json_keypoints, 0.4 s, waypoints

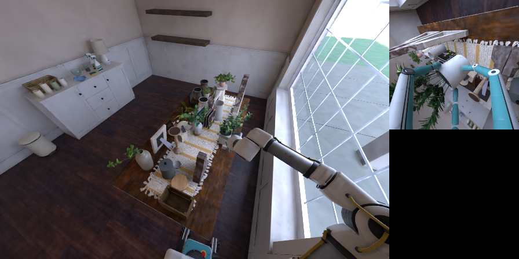R 657 -25 1218, 71 26 -65, -60 71 -38, 72, tips 0 -46 203, 26 15 199, -43 30 203. Base. Camera 94 16 1863, 65 20 -73, 29 -96 0
{"arm": {"points": [571.7, -55.3, 1296.5, 684.8, -57.1, 1235.4, 629.5, 7.9, 1200.7], "thumb": [0.0, -45.7, 202.6], "index": [25.8, 14.6, 199.3], "middle": [-42.8, 29.7, 202.6]}, "base": [0.0, 0.0, 0.000]}

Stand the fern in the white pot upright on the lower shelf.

{"arm": {"points": [565.4, -56.6, 1289.5, 678.9, -51.6, 1234.9, 635.0, 3.8, 1203.4], "thumb": [0.0, -35.5, 201.7], "index": [25.4, 14.3, 199.2], "middle": [-32.2, 15.1, 201.6]}}
